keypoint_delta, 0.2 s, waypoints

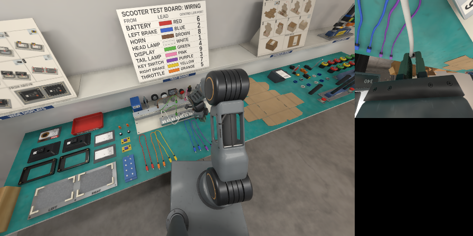R 173 662 454, 37 92 -14, 39 -1 92, 12. Base. Head 0 55. Camera 1559, 0 82 57, 100 0 0

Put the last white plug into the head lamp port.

R468456490435518529438518500 B501500500 E499500
